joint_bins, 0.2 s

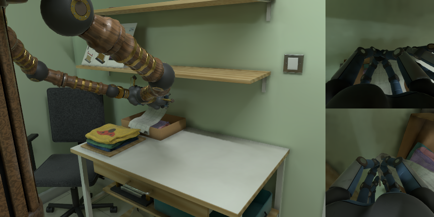R joints 5 60 -96 57 -19 -42 -30, 970 132 190, 93 21 -31, -37 70 -62, 2, tips 0 -11 177, 13 3 178, 2 11 177, -11 -2 177. L joints 47 59 -101 69 -44 -7 -101, 972 230 187, 88 -37 -31, 4 -57 82, 2, tips 0 12 177, 11 3 175, -2 -10 176, -13 -1 177. Torso joints 452. Base. Camera -363 -876 617, 76 59 -28, 60 -80 -4

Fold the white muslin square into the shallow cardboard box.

128 128 128 128 128 128 128 0 128 128 128 128 128 128 128 128 128 128 128 128 128 128 128 128 128 128 128 1 128 128 128 128 128 128 128 128 128 128 128 128 128 128 128 128
